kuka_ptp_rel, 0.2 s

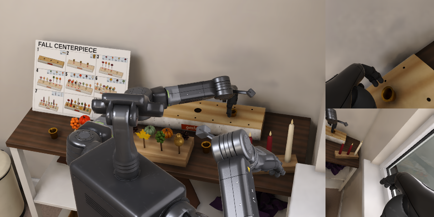R joints 46 127 23 131 136 -85 45, 189 -263 459, 0 0 -100, 100 0 0, 96, tips 15 -12 123, 21 106 124, 4 106 125, -13 107 122, -28 104 102. L joints 80 22 -79 53 38 -69 69, 710 241 96, 7 4 -100, -86 -50 -9, 55, tips 15 -10 124, 24 -80 125, 7 -80 125, -10 -40 66, -22 -39 59. Torso joints 287. Base. Camera -560 -802 1446, 51 58 -63, 72 -69 -6

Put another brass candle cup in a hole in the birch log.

R: PTP_REL {A1 -0.05, A2 0.02, A3 0.00, A4 -0.01, A5 -0.01, A6 0.03, A7 0.00}
L: PTP_REL {A1 -1.46, A2 6.66, A3 0.40, A4 14.95, A5 -0.94, A6 -4.59, A7 3.35}
L: GRIP(52.8)
L: SET_thumb({thumb_x 0.0, thumb_y -0.9, thumb_z 0.0})
